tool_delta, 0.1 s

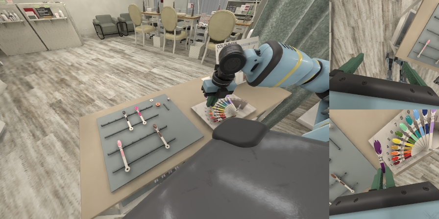R 210 350 362, 2 100 7, 100 -2 9, 9. L -403 184 -25, 0 100 0, 79 0 61, 110. Base. Head -37 47. Camera 485, 0 73 68, 100 0 0

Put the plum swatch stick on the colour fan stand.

R518551501498501507491 L500500500 B500500500
